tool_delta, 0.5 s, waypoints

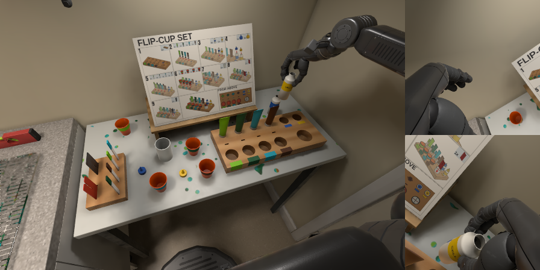R 314 388 576, -1 100 0, -41 0 91, 29, tips 15 23 125, 23 68 125, 6 67 126, -10 43 56, -22 42 51. L -262 104 455, 0 100 0, 29 0 -96, 96, tips 15 12 123, 21 -106 124, 4 -106 125, -13 -107 122, -28 -104 102. Base. Head -17 50. Camera 617, 0 77 64, 100 0 0

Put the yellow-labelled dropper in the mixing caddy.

R414462564500499484485t501525493i498487496m500489496r500500500l501499501 L499500500500500500500 B500500500 E501496
